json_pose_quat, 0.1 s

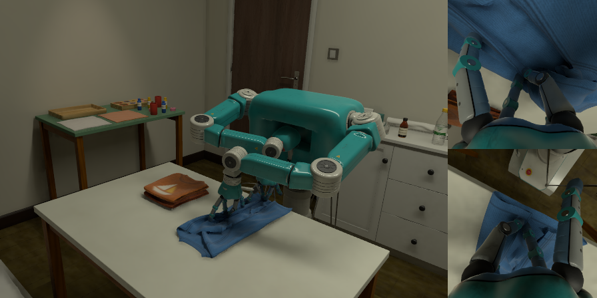R 253 -2 21, -3 -12 -99, 29 95 -13, 0, tips 0 -5 125, 81 0 120, 0 6 127, -76 0 122. L 450 -18 27, -1 -13 -99, 10 99 -13, 0, tips 0 8 126, 76 0 121, 0 -5 127, -76 0 121. Base. Camera 1294 719 655, -70 -63 -33, -68 73 3
{"right": {"position": [0.253, -0.002, 0.021], "rotation": [0.008, -0.149, -0.987, 0.063], "gripper": 0.000, "thumb": [0.000, -0.005, 0.125], "index": [0.081, 0.000, 0.120], "middle": [0.000, 0.006, 0.127], "ring": [-0.076, 0.000, 0.122]}, "left": {"position": [0.450, -0.018, 0.027], "rotation": [0.004, -0.048, -0.997, 0.067], "gripper": 0.000, "thumb": [0.000, 0.008, 0.126], "index": [0.076, 0.000, 0.121], "middle": [0.000, -0.005, 0.127], "ring": [-0.076, 0.000, 0.121]}, "base": [0.000, 0.000, 0.000]}

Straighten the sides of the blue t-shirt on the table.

{"right": {"position": [0.254, 0.002, 0.019], "rotation": [0.007, -0.183, -0.981, 0.054], "gripper": 0.009, "thumb": [0.000, -0.018, 0.124], "index": [0.094, 0.000, 0.111], "middle": [0.000, 0.016, 0.123], "ring": [-0.095, 0.000, 0.110]}, "left": {"position": [0.450, -0.021, 0.025], "rotation": [0.004, -0.075, -0.995, 0.064], "gripper": 0.023, "thumb": [0.000, 0.024, 0.124], "index": [0.092, 0.000, 0.111], "middle": [0.000, -0.024, 0.123], "ring": [-0.094, 0.000, 0.110]}}
